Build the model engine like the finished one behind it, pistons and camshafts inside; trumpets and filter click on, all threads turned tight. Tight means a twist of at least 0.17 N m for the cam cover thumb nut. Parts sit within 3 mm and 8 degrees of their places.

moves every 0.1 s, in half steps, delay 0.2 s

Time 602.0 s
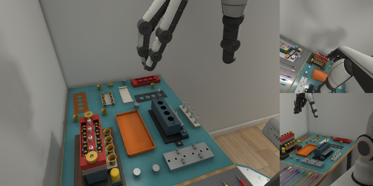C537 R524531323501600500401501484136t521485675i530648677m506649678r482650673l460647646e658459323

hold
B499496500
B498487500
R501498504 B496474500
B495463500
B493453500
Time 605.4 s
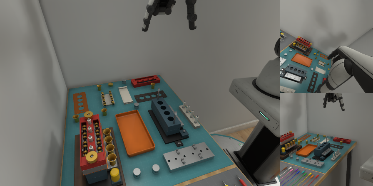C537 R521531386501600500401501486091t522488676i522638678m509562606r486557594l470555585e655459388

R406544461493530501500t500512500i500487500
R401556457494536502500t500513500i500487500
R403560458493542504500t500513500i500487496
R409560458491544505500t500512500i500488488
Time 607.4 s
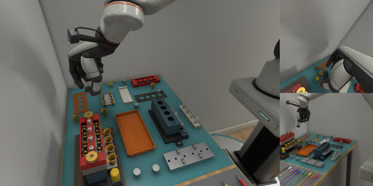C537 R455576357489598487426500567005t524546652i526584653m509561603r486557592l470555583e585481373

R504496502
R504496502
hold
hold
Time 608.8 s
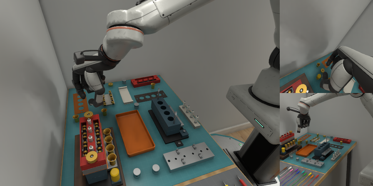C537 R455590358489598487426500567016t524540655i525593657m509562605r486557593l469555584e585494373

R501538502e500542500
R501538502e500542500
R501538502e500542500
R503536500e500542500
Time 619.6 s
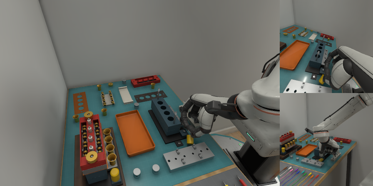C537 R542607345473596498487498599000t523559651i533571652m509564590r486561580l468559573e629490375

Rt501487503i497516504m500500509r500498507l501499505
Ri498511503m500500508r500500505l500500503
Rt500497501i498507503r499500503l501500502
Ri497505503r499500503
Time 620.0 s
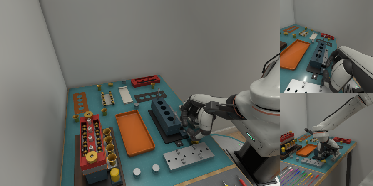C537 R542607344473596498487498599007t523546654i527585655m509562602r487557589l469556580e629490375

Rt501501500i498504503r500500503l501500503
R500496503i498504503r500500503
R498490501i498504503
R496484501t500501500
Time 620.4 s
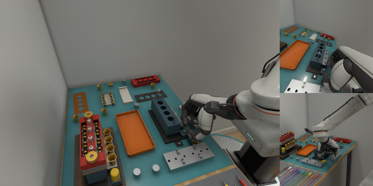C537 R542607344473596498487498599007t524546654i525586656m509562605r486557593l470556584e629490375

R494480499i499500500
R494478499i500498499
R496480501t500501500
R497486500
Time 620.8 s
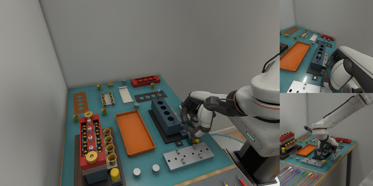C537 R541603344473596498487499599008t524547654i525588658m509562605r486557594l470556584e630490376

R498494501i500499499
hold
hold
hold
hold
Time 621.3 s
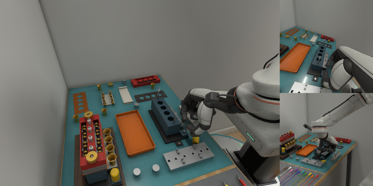C537 R540602344473596498487499599006t524547654i525587657m509562605r486557594l470556584e630490376

R499468498t500494500i499506500
R494434492501500494500t500493500i499507500
R481416477502498483500
R468416461503500472500
R464426452503500469500
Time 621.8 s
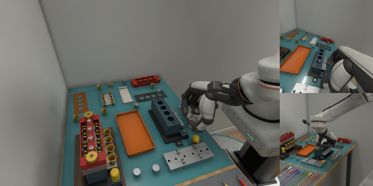C537 R538590341479598498487499599016t524541654i524594657m509562605r486557594l470556584e630490377

R465444454503500472500
R471468462500500482500
R479488471500500490500
R490496485
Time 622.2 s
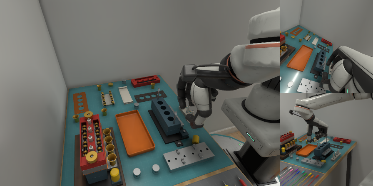C537 R532577332498600500487500599016t524541654i524594657m509562605r486557594l470556584e618494367

hold
hold
hold
hold
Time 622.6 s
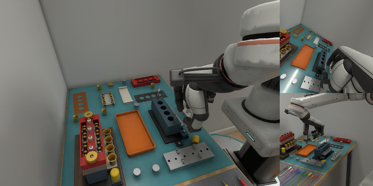C537 R531577329500600500487500599016t524541654i524594657m509562605r486557594l470556584e616495365

hold
R501498504
hold
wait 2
Rt500499502i500502503
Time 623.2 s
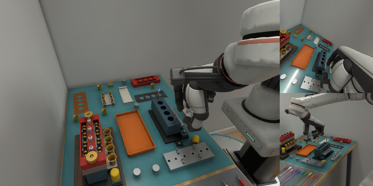C537 R531577330500600500487500599016t524541654i524594657m509562605r486557594l470556584e616495365

Rt500490512i498513514
Rt500474521i497533521
Rt500457518i498545514
Rt498459508i500535503
Rt498474500i501518497
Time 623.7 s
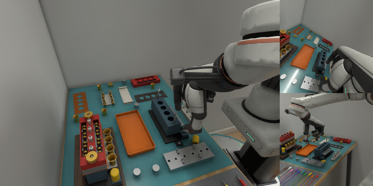C537 R531577330500600500487500599063t524512676i521631679m509562605r486557594l470556584e616495365

Rt498488498
Ri500502500
hold
hold
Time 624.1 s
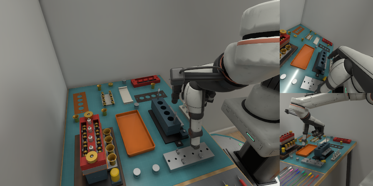C537 R531577330500600500487500599100t522485675i522649676m509562605r486557594l470556584e616495365

hold
R510492502500496497500t500509501i500496501
R518490503500492497500t500515501i500490501
R525494503502484496500t500514501i500488501
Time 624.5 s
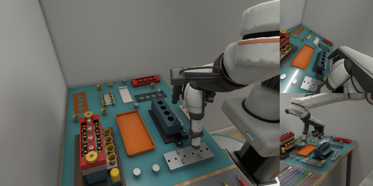C537 R531577330501600500486500599095t522487676i522645677m509562605r486557594l470556584e617495365

R530502502502476493500t500512500i500489500
R531508500502472490500t500512500i500490500
R530510502504472489500t500512500i500489500
R525512503504470489500t500512500i500490500
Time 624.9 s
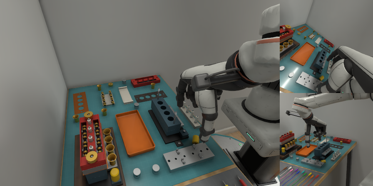C537 R538577329506600502469500595069t522506677i522630678m509562605r486557594l470556584e622493369

R523512502502470490500t500510500i500490500
R521512501505470491500t500509500i500489500
R521512501505470491500t500509500i500489500
R521514501505472491500t500509500i500488500
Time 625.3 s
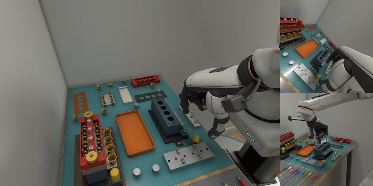C537 R543580330513599508448500585048t522520677i522615678m509562605r486557594l470556584e626491371

R520514502506470492500t500509500i500487500
R518514500506470492500t500509500i500487500
R517514502506472492500t500510500i500494500
R517514502508470494500t500502499i500495499
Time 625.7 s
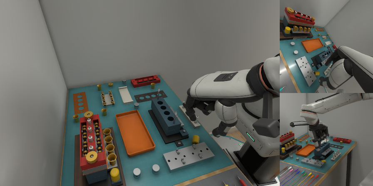C537 R547584330517597517430500571028t522531677i522599679m509562605r486557594l470556584e629490373

R517516502508470494500t500511497i501486496m500499497r500501497l500500498
R517516502508470494500t500499500i500499500m500499500r500501500l500500501
R515516503509470495500t500509499i500493499m500500499r500500499l500500499
R515518503509470495500t501517496i502485496m500500496r500500496l500500496
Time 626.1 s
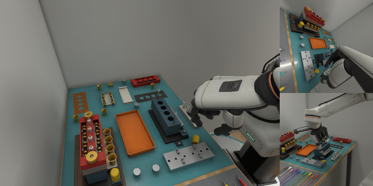C537 R551587330518595527416500554014t522540675i522589676m509561604r486558592l470556583e632490375

R514520504507470496500t499499500i499502500m499500501r500500501l500500501
R511520504509472498500t499491502i498511502
R512522505509470498500r500500503l501500503
R509524505510470497500
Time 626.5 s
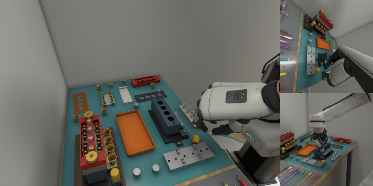C537 R553592331513592538406500533012t521542675i522589677m509561605r486557593l469556584e634489377

R506524508509470498500
R500526510509472498500i500502500
R497526513510472500500
R493526511508474501500
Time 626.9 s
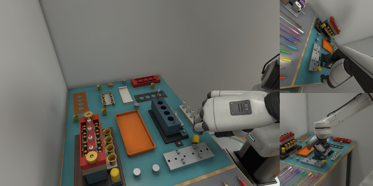C537 R554597333505588547401501510019t521538676i522594678m509562605r486557594l470556585e636489379

R490522510506478501500
R489518512506484501500i500500501m499500500
R486514511503488500500
R488512510500494500500
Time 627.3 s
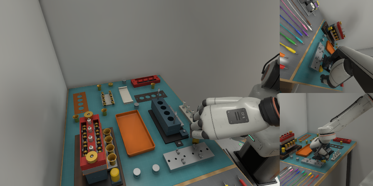C537 R552602336497585553400501493019t521538676i522595678m508562605r486557594l470556585e636489380

R489508509i500500499
R494504505
Ri501500500m499500500
hold
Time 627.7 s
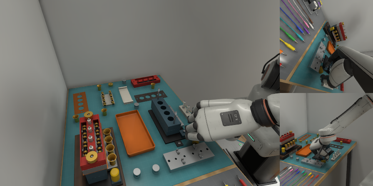C537 R549605337496585553400501490019t521538676i523595678m508562605r486557594l470556585e636489379

Rm499500500
R500500503
R500504503500498500500i501500500
R498508501
R500510500
R500510500498500501500
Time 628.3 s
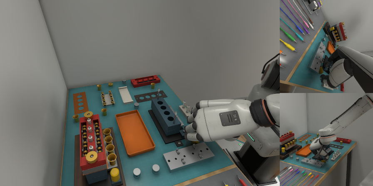C537 R549605337495585553401501490019t521538676i525595678m507562605r486557594l470556585e635489379

R500510503
R500510503
R501510502
R501510502
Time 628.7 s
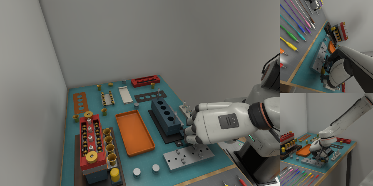C537 R549608337495585553401500490019t521538676i525595678m507562605r486557594l470556585e634489378

R501510502
hold
R500498503
R500498503i500501500m499500500
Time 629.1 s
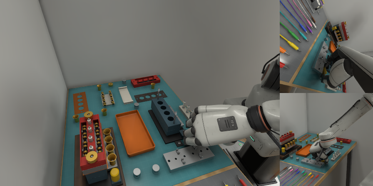C537 R549610337494585553401500490019t521538676i524594678m507562605r486557594l470556585e634489377

Ri499501500
hold
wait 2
R501500502499500506500m499500500
R503500500499500508500
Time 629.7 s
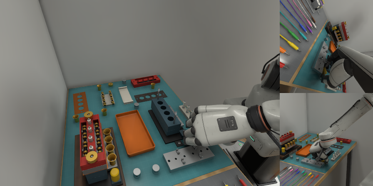C537 R549609337495585553401500490019t521538676i524595678m506562605r486557594l470556585e634489377

Ri501500500
Ri502500500m499500500
Ri502500500
Ri499501500
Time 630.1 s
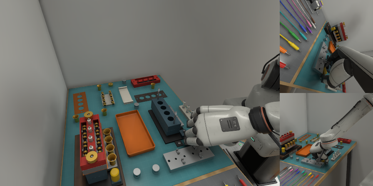C537 R549609336492585552401497490019t521538676i526595678m505562605r486557594l470556585e634489377

R500500500t501504499i498499499m501500499r500500499l500500499
Rt501509498i498494498m502500496r500500496l500500496
Rt501513497i499489497m502500495r500500496l501500496
Rt501511498i500490498m501500495r500500496l501501496
Rt501506499i499495499m501500496r500500496l501501496
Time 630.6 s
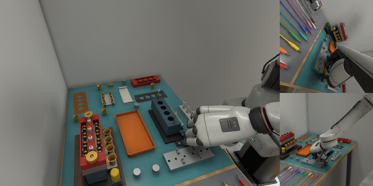C537 R549610336492585553401497490011t522544675i525591677m507562602r486557591l470556582e634489377

Rt501500501i498501501m501500496r500500496
Rm501500496r500501496l500501497
R500494503t501501500i499500500m501500496r500501496l500501497
R500490503t501503500i499498500m501500496r499501496l500501497
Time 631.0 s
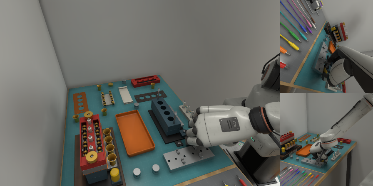C537 R549609336492585552401497489007t521546675i523588677m508562597r486557586l470557577e634489377

R500484503m500501496r499501497l500501497
R501478502t501503500i500498500r499502498
R502474506t500497501i499503501m500500514r500499512l501497511
R504480507t499500501i499500501
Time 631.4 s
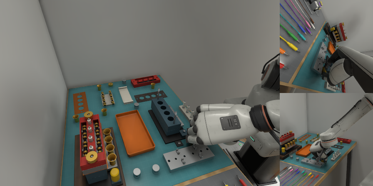C537 R549607336492585552401497490004t522549675i522586677m509562591r486558581l469559573e636489379

Rt499501501
R500498503t500503501i500497501l500500502
Rt500504500i500496500
R501498502t500505500i501495500
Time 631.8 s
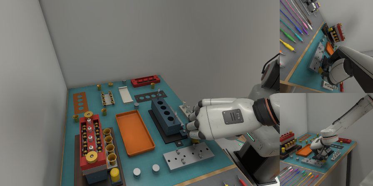C537 R549604337492585552401497489004t521549676i522586678m509562605r486557593l470555585e637489381

Rt500505500i501494500
Rt500504500i501495500
Rt500504500i500495500
Rt500504500i500495500
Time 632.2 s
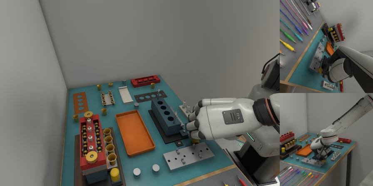C537 R549604337492585552401497490000t521555677i523580678m509562606r486557594l470555585e637489381

R503484500t500501500
R509460498t500506498i501493498m500500498r500500499l500500499
R516462495t501513496i502487496m500499495r500500496l501500496
R524490491t501511496i502489496r500500496l502501496
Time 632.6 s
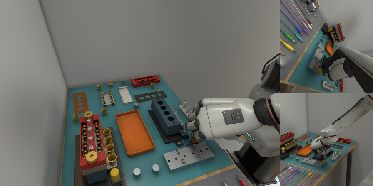C537 R550601337492585552401497489000t521557677i523576679m509562606r486557594l470555585e639488383

R519506492t500504499i500496499m500500495r500500496l502501496
R507504496i501497499m500500495r500500496l500501496
Ri501497499m500500496r500501496
Rm500501497l500501498
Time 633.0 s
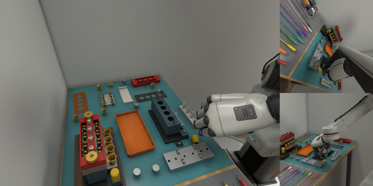C537 R554599335491585552401496489000t521558677i523575679m509562599r486557589l471556580e639488383

Rt500503499m500501499r500501499
Rt500500499i500502500
Rt499482503i497522504m500500502
Rt498456504i497543504m500499505r500500503l501499502
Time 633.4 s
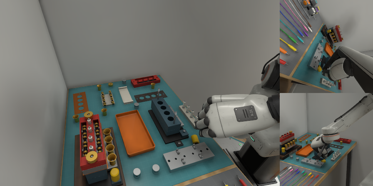C537 R554599335492585553401497490000t521558677i524576679m509562596r486558585l470557577e639488383

Rt501449502i498558498m500499508r499501505l500499502
Rt502453497i500543495m499500507r499501505l500499502
Rt501468495m499500503r500500503l500499502
Rt500481496i501513497m500500502r500500503l500500502
